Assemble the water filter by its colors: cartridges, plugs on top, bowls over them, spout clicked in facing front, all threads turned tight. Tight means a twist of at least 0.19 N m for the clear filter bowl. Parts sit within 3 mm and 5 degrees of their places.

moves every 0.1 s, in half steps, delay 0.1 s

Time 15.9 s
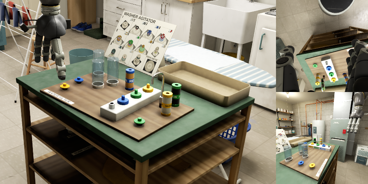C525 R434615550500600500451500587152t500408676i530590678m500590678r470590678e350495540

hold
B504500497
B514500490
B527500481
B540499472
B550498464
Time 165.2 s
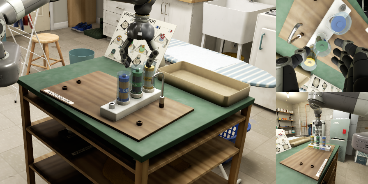C525 R507635624497600499401497489065t500455676i530542678m500543678r470542677e412562644

R500496500500386500500
R500498500500384500500
R500498498500384500500e493444479
R498500498500386500500
R498500500500386500500
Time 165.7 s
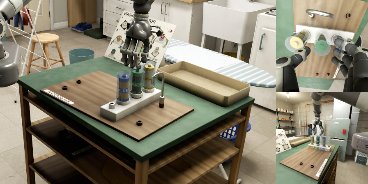C525 R507634624499600497455497411065t500455676i530542678m500543678r470542677e411548639

R500498500500386498500
R500498500500386498500
R498500500500386500500e505450461
R500500500500386500500
R500500498500386500500
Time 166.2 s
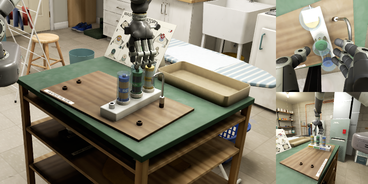C525 R507634624502600498559497419065t500455676i530542678m500543678r470542677e412533629

R500498498500384500500e516456452
R500498498500384500500
R500500500500386500500
R500500500500388500500e520474453
R500498498500390500500
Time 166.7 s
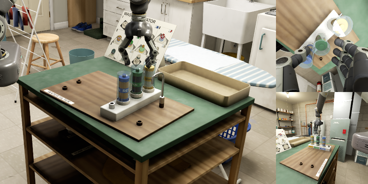C525 R507634624503600501599497516065t500455676i530542678m500543678r470542677e416521616

R500498500500392500500
R502498500500392500500
R500500498500390502500e522490465
R500500498500390500500
R500500500500392500500
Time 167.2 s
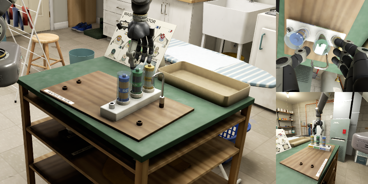C525 R507634624500600503535497594065t500455676i530542678m500543678r470542677e422516604

R502500500500392500500
R502504500500390500500e521500475
R500508500500390500500
R498512502500402500500
R500518500500420500500m500499500
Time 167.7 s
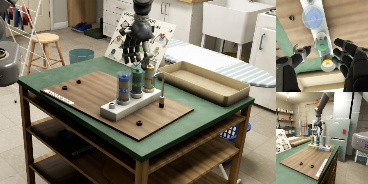C525 R507635624498600502429497571065t500455676i530542678m500543678r470542677e429516594

R500522500500444500500t500509500i500491500m500491500r500491500
R500522500500470500500t500502500i500499500m500499500r500499500
R500516500500488500500t500508499i500497500m500497500r500497500
Rt500506500i500496500m500501500r500495500
Rt500510500i500490500r500490500
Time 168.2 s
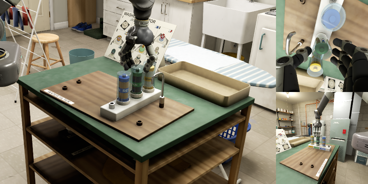C525 R507640624497600500409497540057t500460675i530538678m500540678r470539678e432517593

Rt500505499i500497500m500495499r500498500
Rt500511497i500497499m500490498r500498499
Rt500516495i500496498m500487497r500497498
R498500500500510500500m500487498r500496499
R500498498500526500500t500518495i500494499m500484498r500493499
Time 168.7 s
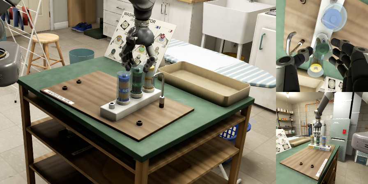C525 R507640624497600501409497541053t500463675i530531677m500540678r470532677e432517593

R500498498500552500500e490502517
R498500498500580500500t500518496i500496500m500482497
R496500499500598500500i500495500m500480497r500497500
R496500499500606500500t500518495
R496500501500610500500i500496499e475502538
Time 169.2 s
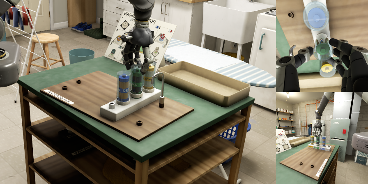C525 R507640623498600503455496589052t500465675i530527677m500541678r470527676e429518598

R496500501498612500500
R496500503498612500500
R498500502500610500500
R498500502500610500500e473514544
R498500502498610500500
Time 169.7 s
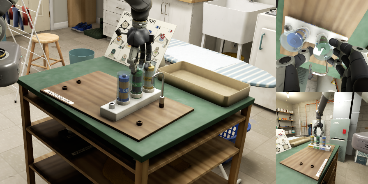C525 R506640623501600504556496583052t500465675i530527677m500541679r470527676e422520609

R499500504498612500500
R501500504498612500500
R501500504498612500500e477532553
R503500504498614500500
R502500502500614500500e481544553
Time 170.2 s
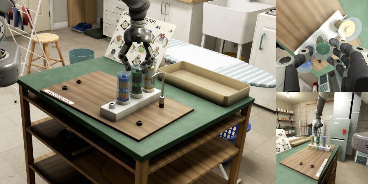C525 R506640624503600500600497491052t500465675i530527677m500541679r470527677e415527623

R504500501500616500500
R504500501500616500500
R504500499500616500500e492556545
R504500499500616502500
R504500499500616502500
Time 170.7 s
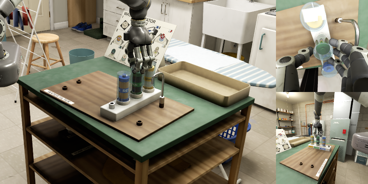C525 R506641625502600497537496407052t500465675i530527677m500541679r470527677e411541636

R504500497500618500500e500562532
R504500497500616500500
R503500496500616500500
R503500496502616500500e505560522
R501500496502616500500
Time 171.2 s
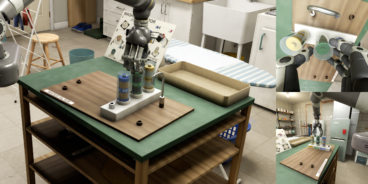C525 R507641625498600497433496426052t500465675i530527677m500541679r470527677e412558643

R501500496500616500500
R499500494500616500500
R497500496500608498500
R496500497500594500500e499552510
R496500499500570500500
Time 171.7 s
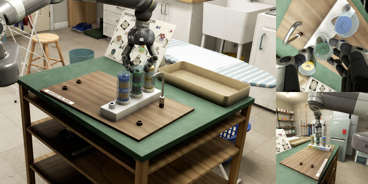C525 R507641624497600500403497523052t500465675i530527677m500540679r470527677e413573646

R496500501500546500500
R496500501500522500500
hold
hold
Rt500513497i500498499m500486497
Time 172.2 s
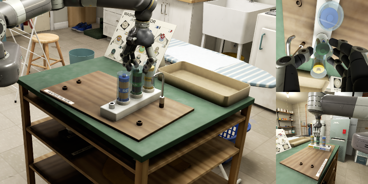C525 R507641624496600501414496551053t500464676i530527676m500540679r470527677e414576647

Rt500504500i500499500m500496500r500499500
Rt500499500i500501500m500501500r500501500
Rt500498500i500503500m500502500r500503500
Rt500498499i500504500m500504500r500504500
Rt500497499i500506500m500505500r500506500
R500500500t500493500i500512501m500505500r500512501
Rt500492500i500511501m500501499r500511501
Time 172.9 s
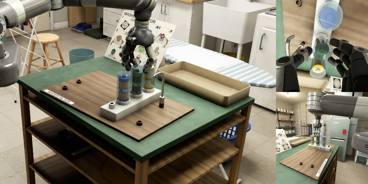C525 R507641624497600501414497550062t500460675i530531677m500545679r470531677e413576647

Rt500495500i500509501m500497499r500509501
Rt500499500
R500498498500498500500m500498500
R500490500500490500500
R500480500500478500500
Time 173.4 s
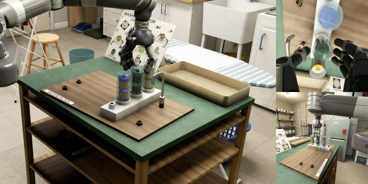C525 R507641624497600501413497550065t500454676i530542678m500543678r470542678e413576647

R500476500500452500500
R500478500500426500500
R500482500500404500500
R500486500500392500500e494436485
R498488500500388500500e494438483
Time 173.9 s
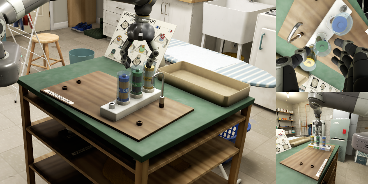C525 R507635624497600499400497497065t500455676i530542678m500543678r470542678e413564644

R498490500500386500500e493440481
R500492500500384500500e493442479
R500494498500384500500
R500496498500386500500
R500498500500386500500
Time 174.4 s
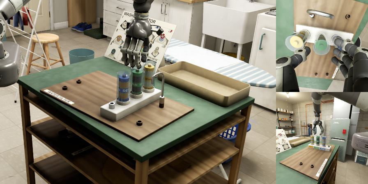C525 R507633624499600497467497406065t500455676i530542678m500543678r470542678e411543637

R498498500500386500500
R498498500500386500500e501448464
R500498500502386500500
R500500500500386500500
R500498498500386500500e512456454
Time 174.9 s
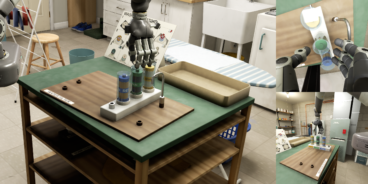C525 R507633624503600498569497428065t500455676i530542678m500543678r470542678e413528625

R500498498500386500500
R500500498500386500500
R500500498500386500500
R500500500500388500500e518476455
R500500500500390500500
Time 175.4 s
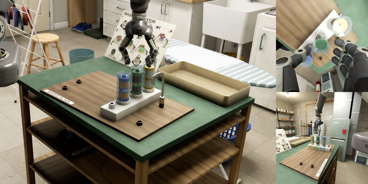C525 R507633624503600501598497518065t500455676i530542678m500543678r470542678e417520614

R500500500500392500500
R502502498500392500500e521488463
R500504498500392502500
R500504500500392502500
R502504500500392500500
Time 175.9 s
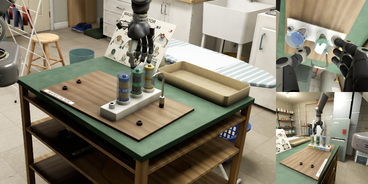C525 R507634624500600503533497594065t500455676i530542678m500543678r470542678e422516603

R500506500500392500500e521500473
R500510500500392500500
R500514500500392500500
R502516500500402500500e520506481
R500518500500422500500t500501500i500499500m500498500r500499500e517508490
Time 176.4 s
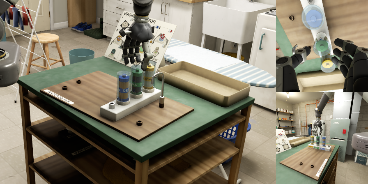C525 R507636624497600501429497570065t500455676i530542678m500543678r470542678e430516594

R498520502500446500500t500510500i500490500m500490500r500490500e515508494
R500520500500470500500t500503500i500499500m500499500r500499500e512506498
R500514498502488500500t500508499i500497500m500496499r500496500e506504499
Rt500512497i500496499m500494498r500496499
R500500500500500500500t500517495i500492498m500490498r500492498
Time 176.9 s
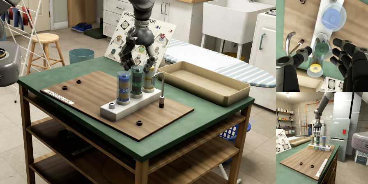C525 R507641624497600501409497541057t500460676i530538678m500540678r470538678e432518593

Rt500515496
R500500500500512500500t500518496i500492499m500486498r500492499
R502498498500530500500m500484498
R500498498500556500500i500495500r500495500
R498500498500580500500t500517496i500496500m500480497r500495500
